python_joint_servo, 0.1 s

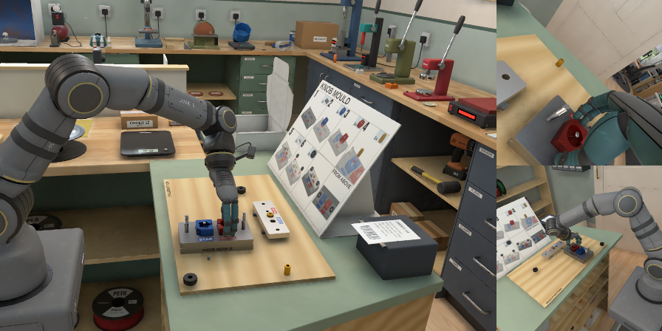R joints 4 29 27 91 -45 85 128, 482 26 911, -2 0 -100, -4 -100 0, 49, tips 13 8 105, 20 70 105, 6 70 106. Torso joints 473. Base. Camera 305 -785 1398, 24 89 -39, 97 -23 5
arm.servo_j([0.062, 0.504, 0.474, 1.592, -0.794, 1.491, 2.227])
arm.gripper.move(0.049)
arm.move_thumb(0.013, 0.008, 0.105)
arm.move_index(0.020, 0.070, 0.105)
arm.move_middle(0.006, 0.070, 0.106)
torso.move(0.473)
base.move(0.000, 0.000, 0.000)

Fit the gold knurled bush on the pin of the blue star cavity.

arm.servo_j([0.065, 0.482, 0.476, 1.567, -0.783, 1.522, 2.195])
arm.move_thumb(0.013, 0.010, 0.105)
arm.move_index(0.020, 0.069, 0.105)
arm.move_middle(0.006, 0.069, 0.106)
